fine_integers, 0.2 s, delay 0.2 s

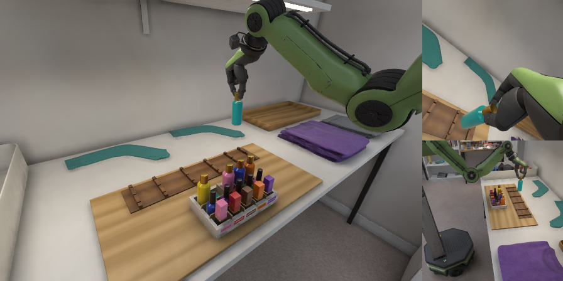R 586 -387 280, -8 -18 -98, 88 -47 1, 5, tips 15 33 124, 15 62 125, 7 44 63, -10 43 56. Base. Camera 306 155 418, 51 -74 -45, -81 -58 3
58643,-38653,27951,25883,15576,-2379,517,1527,3311,12395,1529,6240,12516,675,4415,6301,-1014,4265,5590,0,0,0

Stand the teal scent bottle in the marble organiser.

57186,-28572,30230,23529,18811,-1668,0,1633,4768,11871,1810,4778,12027,666,4417,6364,-1011,4230,5605,0,0,-1
